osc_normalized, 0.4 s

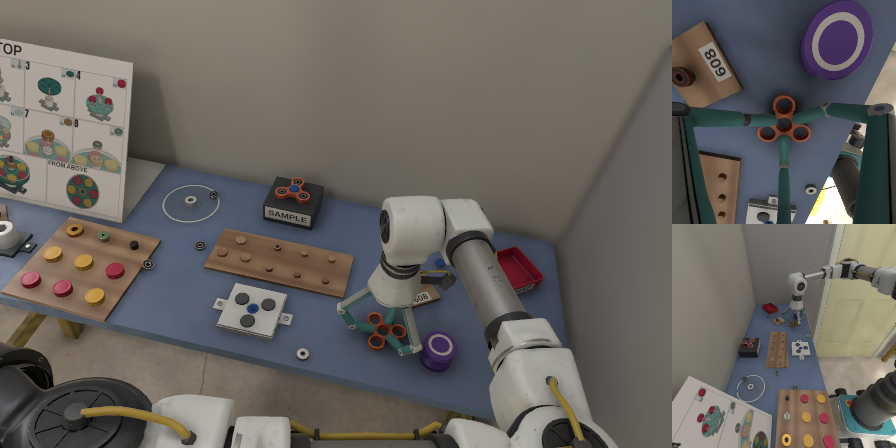R 493 -397 789, 2 -1 -100, -97 23 -2, 24, tips 0 -16 166, 17 10 167, -17 10 168. Base. Camera -38 -403 1573, 70 15 -70, 28 -96 8

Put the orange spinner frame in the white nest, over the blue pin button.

[-0.029, 0.367, 0.158, -0.019, -0.318, -0.301, 0.89, 0.000, 0.019, -0.013, -0.019, -0.012, -0.013, 0.025, -0.018, -0.013, 0.000, 0.000, 0.000]
